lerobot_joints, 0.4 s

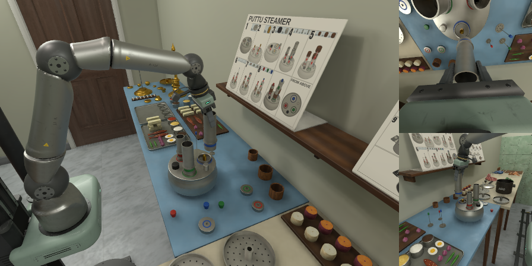R joints -1 18 1 88 -1 59 3, 609 23 1118, 27 0 -96, 0 100 0, 49. Torso joints 493. Base. Camera 320 -647 1510, 30 80 -52, 93 -37 -4
{"j1.pos": -1.5, "j2.pos": 18.0, "j3.pos": 1.3, "j4.pos": 87.6, "j5.pos": -1.0, "j6.pos": 59.0, "j7.pos": 3.1, "grip.pos": 45, "t1.pos": 493.1, "forward.pos": 0.0, "left.pos": 0.0, "turn_left.pos": 0.0}

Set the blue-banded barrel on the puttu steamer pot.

{"j1.pos": -0.8, "j2.pos": 14.0, "j3.pos": 1.1, "j4.pos": 94.7, "j5.pos": -0.7, "j6.pos": 56.1, "j7.pos": 2.2, "grip.pos": 36, "t1.pos": 493.1, "forward.pos": 0.0, "left.pos": -0.2, "turn_left.pos": 0.0}
